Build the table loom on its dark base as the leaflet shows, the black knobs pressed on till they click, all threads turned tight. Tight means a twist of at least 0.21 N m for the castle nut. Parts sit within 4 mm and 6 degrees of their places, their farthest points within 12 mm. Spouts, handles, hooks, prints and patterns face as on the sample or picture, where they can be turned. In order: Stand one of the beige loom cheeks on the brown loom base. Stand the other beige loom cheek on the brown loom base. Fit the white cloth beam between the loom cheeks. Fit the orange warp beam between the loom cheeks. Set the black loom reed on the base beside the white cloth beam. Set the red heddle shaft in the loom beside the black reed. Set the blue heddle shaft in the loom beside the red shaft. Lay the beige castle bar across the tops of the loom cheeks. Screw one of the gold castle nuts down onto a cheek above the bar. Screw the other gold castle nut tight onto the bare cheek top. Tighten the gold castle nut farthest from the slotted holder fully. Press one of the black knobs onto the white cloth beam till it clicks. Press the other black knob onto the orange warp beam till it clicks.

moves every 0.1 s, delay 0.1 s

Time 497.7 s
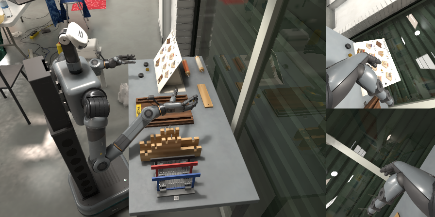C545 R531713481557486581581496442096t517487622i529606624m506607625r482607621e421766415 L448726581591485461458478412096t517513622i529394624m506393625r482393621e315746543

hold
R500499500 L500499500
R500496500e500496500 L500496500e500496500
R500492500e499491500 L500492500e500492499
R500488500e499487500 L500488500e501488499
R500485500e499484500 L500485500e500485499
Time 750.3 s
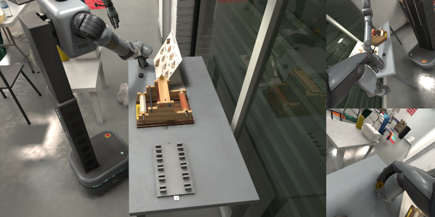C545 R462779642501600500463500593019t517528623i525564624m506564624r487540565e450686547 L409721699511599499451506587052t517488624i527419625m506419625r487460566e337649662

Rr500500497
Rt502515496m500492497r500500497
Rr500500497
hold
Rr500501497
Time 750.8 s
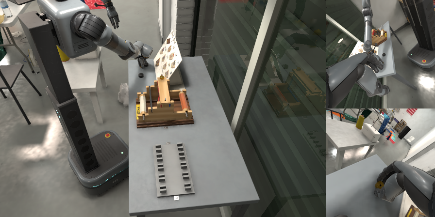C545 R462778642501600500463500593019t517528623i525564624m506564624r487541560e450686547 L409721699511599499451506587052t517488624i527419625m506419625r487460566e337649662

R500495499e506500495
R501487499e512503487
R504480490r500501498
R507474476500501500500
R511471464500502500500t502517495i499491497r500501499
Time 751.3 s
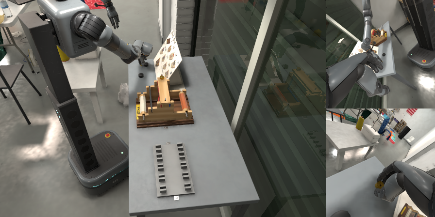C545 R463772639501600500463501593019t517528623i525564624m506564624r487542557e454688540 L409721699511599499451506587052t517488624i527419625m506419625r487460566e337649662

R512470459501503501500t502519494i499490497m500491496
R512470458500503501500t502522492i499488496m500490495
R513471459499502500500t502523492m500489495 L500500500
R513471460500502500500
R513471459500502500500
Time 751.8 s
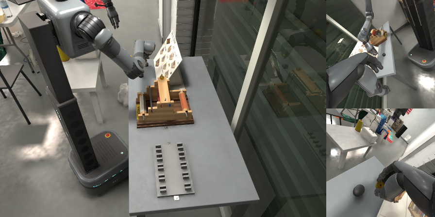C545 R469756617501600500468500595018t516529623i525564624m506564624r486543557e463693511 L409721699511599499451506587052t517488624i527419625m506419625r487460566e337649662

R513471458499502501500
R512471459499502501500
R512471459500503500500
R513471459500503500500
R513471459
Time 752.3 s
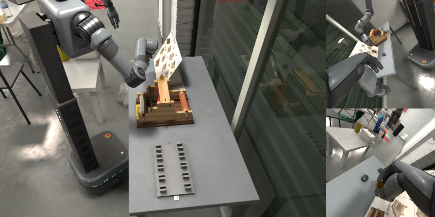C545 R476740594501600501473499596018t516529623i525564624m506564624r486543557e467687486 L409721699511599499451506587052t517488624i527419625m506419625r487460566e337649662

R513471459499502500500
R513473459499503500500
R513474458
R513478457500502501500
R513484455500503501500
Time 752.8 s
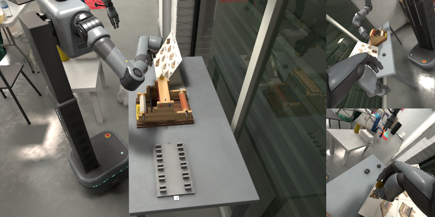C545 R482725571501600501477499597018t516529623i525564624m506564624r486543557e466674464 L409721699511599499451506587052t517488624i527419625m506419625r487460566e337649662

R514490454
R515495452499502500500e482470469
R515499451499503500500
R515501451
R515501451499502500500
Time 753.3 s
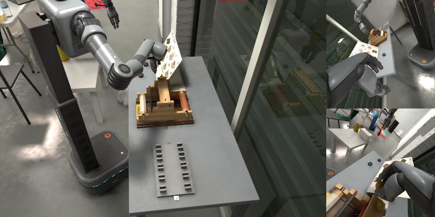C545 R490721545500600501482499598018t516529623i525564624m506564624r486543557e457657446 L409721699511599499451506587052t517488624i527419625m506419625r487460566e337649662

R515500451499503500500
R515500451
R515500451500502500500
R515500451500503500500
R515499450499503501500t504522492i499488496
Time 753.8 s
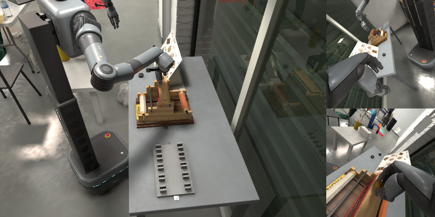C545 R498721518500600501486499599018t516529623i525564624m506564624r486543557e443650436 L409721699511599499451506587052t517488624i527419625m506419625r487460566e337649662

R515497451499502501500
R514496454499502500500
R511499465499502500500
R506506480
R503510493t502519494i499489496m500490496
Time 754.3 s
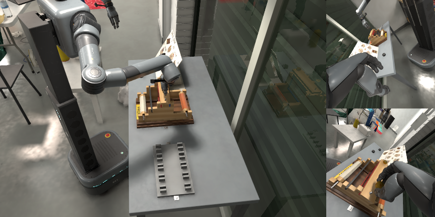C545 R505720494500600501490499600018t517529623i525564624m506564624r486543557e433652433 L409721699511599499451506587052t517488624i527419625m506419625r487460566e337649662

R501510499t502514496i499492497m500493497e502500500
R500508500e502499500
hold
R500501500
hold
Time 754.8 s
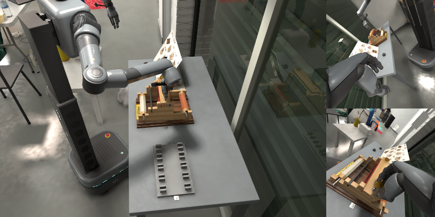C545 R505724494500600500490500599019t517528623i525564624m506564624r486543557e434652434 L409721699511599499451506587052t517488624i527419625m506419625r487460566e337649662

hold
R500501500500501500500
R499502499
R498503499501501499500
R498504499
R499505499
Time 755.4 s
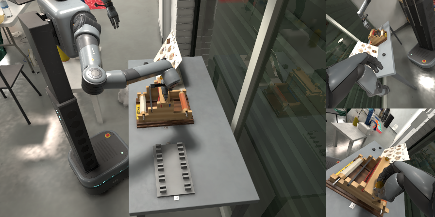C545 R505726493501600501491499600019t517528623i525564624m506564624r486543557e433653434 L409721699511599499451506587052t517488624i527419625m506419625r487460566e337649662

R500506499
R501506500
R500504500
R500504499t501518495i499491498m500492498
Rt501520494i499489497m500491497
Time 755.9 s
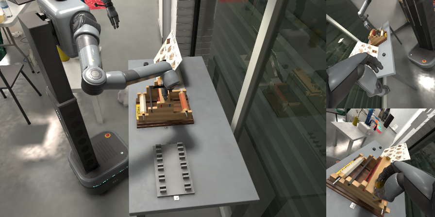C545 R504727493501600501491499600019t518528623i525564624m506564623r486543557e433654434 L409721699511599499451506587052t517488624i527419625m506419625r487460566e337649662

Rt501522492i499488496m500490496
Rm500489496
hold
R499501500
R498500501
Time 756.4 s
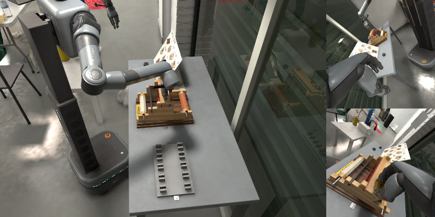C545 R504727493501600501491499600018t517529622i525563624m506564624r486543557e433654434 L408721699511599499451506587052t517488624i527419625m506419625r487460566e337649662

hold
R502501500
R503502500
R504502500
R502501499
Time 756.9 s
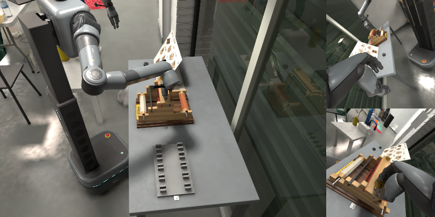C545 R504727494501600501491499600018t516529622i525563624m506564624r486543557e433654434 L408721699511599499451506587052t517488624i527419625m506419625r487460566e337649662

R499501499
R498502499
R497502499
R499501498
R501501498
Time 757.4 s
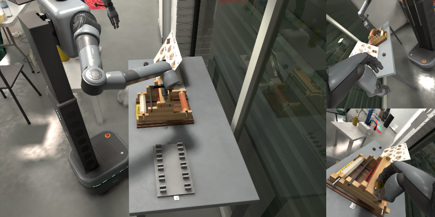C545 R504727493501600501491499600018t516529622i525563624m506564624r486543557e432654434 L409721699511599499451506587052t517488624i527419625m506419625r487460566e337649662

R503502499
R504501500t503515496i499492498m500491496
R501499499t503514496i499493498
R499499499t503515496i499492498
R498500499t502518495i499490497m500490496
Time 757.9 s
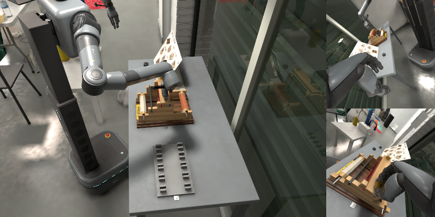C545 R505728493501600501491499600019t517529623i525564624m506564624r486543557e433654434 L409721699511599499451506587052t517488624i527419625m506419625r487460566e337649662

R497500499t501515496i499492498m500492497
R499500500
R501500501t502516496
R501500501t502515496
R500501501
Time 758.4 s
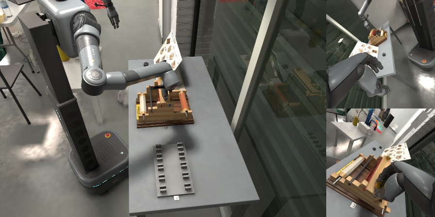C545 R504728493501600501491499600019t517528623i525563624m506564624r486543557e433654434 L409721699511599499451506587052t517488624i527419625m506419625r487460566e337649662

hold
hold
hold
R500502500
R500503500i500493498m500493497
R501503500500504500500t502513496i500494498
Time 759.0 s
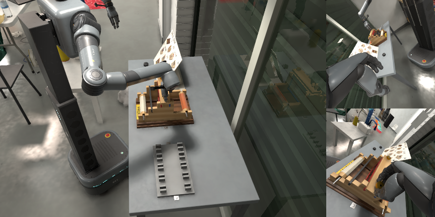C545 R504729493501600501491499600019t517528623i525563624m506564624r486543557e433654434 L409721699511599499451506587052t517488624i527419625m506419625r487460566e337649662

R501502501499508501500t502512497m500494498e498496498
R501501501499509501500
R501501500500510500500t501514496
R500501500500517500500t501515496i500493498m500493498
R500501500500526500500t501517495i499491497m500492497
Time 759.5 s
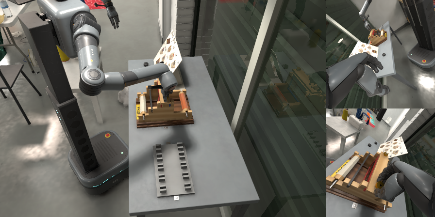C545 R505730493500600500508500600019t517528623i525563624m506564624r486543557e431654433 L409721699511599499451506587052t517488624i527419625m506419625r487460566e337649662

R500501500500534500500t501518495m500491497
R500501500500539500500t501516496i499492498
R500501500500542500500t502517495i499491498e467513502
R500500500501543499500t502519494m500490496
R500500500501544499500
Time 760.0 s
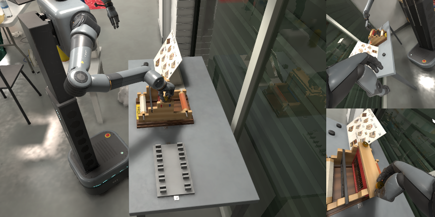C545 R505730494499600500571500571019t516528623i525563624m506564624r486543557e417654432 L409721699511599499451506587052t517488624i527419625m506419625r487460566e337649662

R500501500500547500500t502517495m500491497
R500501500499550500500t502514497i500493498m500493498
R500500500499552501500t502512497i500494498m500494498
R500501500500552501500t502510498i500495499m500494498
R500501500500552500500t501507498i500496498m500495498
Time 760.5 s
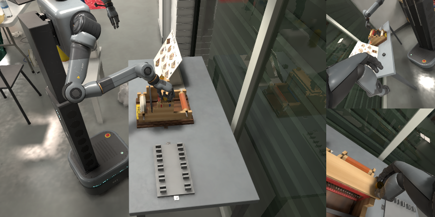C545 R505730494500600501599500486019t516528623i525563625m506564625r486543557e400686454 L409721699511599499451506587052t517488624i527419625m506419625r487460566e337649662

R499501500500552501500t501505499i500497499m500497499e522533547
R500501500500551501500t501504499i500498499r500500501e534524536
R500501500499548501500t501503500i500498500m500498500e539517527
R500501500499540502500t500501500i500499500m500499500r500499500
R500501500500529502500t500499500i500501500m500501500r500500499e523509524
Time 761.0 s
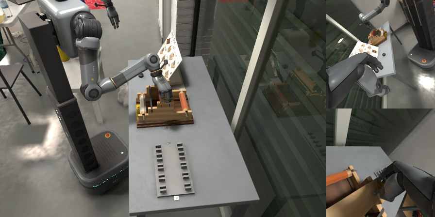C545 R505730494501600501548500412021t517527624i525564625m506565625r486543557e411702477 L409721699511599499451506587052t517488624i527419625m506419625r487460566e337649662

R499501501500515501500i500502500
Rt500498500i500502500m500502500
Rt500497500i500503500m500502500
Rt500494500i501507500m500506499r500499503
Rt500496500i501508500r500498506
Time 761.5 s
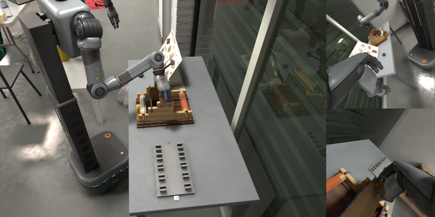C545 R505730495500600500530500405027t516524624i525567625m506568625r486543556e417704484 L409721699511599499451506587052t517488624i527419625m506419625r487460566e337649662

Ri500505500r500498507
Ri500501500m500501500r500499506
R500500499500491500500r500500504
R500500499500478500500r500500503
R500499499500465500500
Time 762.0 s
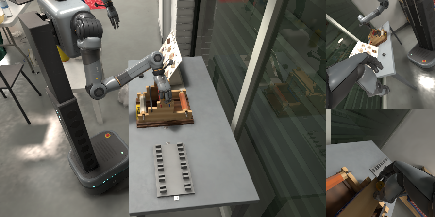C545 R505730495500600500539500408035t516521624i526573625m506573624r487540565e416704482 L409721699511599499451506587052t517488624i527419625m506419625r487460566e337649662

R499499499500453500500e474475450
R499499499500447500500
R499499500500446500500e479458445
R499499500501446500500
R500500501501446500500t500502500i500499500e498445448
